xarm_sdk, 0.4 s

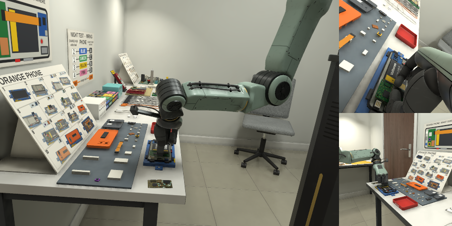R 259 396 23, 2 1 -100, 82 -57 1, 0, tips 23 43 128, 24 70 131, 8 54 76, -14 51 67. Base. Camera -387 771 376, 82 -50 -27, -50 -86 8
arm.set_servo_cartesian([258.6, 396.2, 22.7, 179.3, -1.5, 55.2])
arm.set_gripper_position(3)
arm.move_thumb(22.7, 42.5, 128.3)
arm.move_index(24.4, 70.5, 130.5)
arm.move_middle(8.0, 53.7, 76.0)
arm.move_ring(-13.6, 51.4, 67.5)
base.move(0.0, 0.0, 0.0)

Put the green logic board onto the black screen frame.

arm.set_servo_cartesian([258.1, 395.2, 16.7, 179.1, -2.9, 55.8])
arm.set_gripper_position(0)
arm.move_thumb(23.3, 46.3, 126.7)
arm.move_index(25.0, 67.1, 128.9)
arm.move_middle(8.1, 52.9, 76.7)
arm.move_ring(-13.5, 51.0, 67.7)
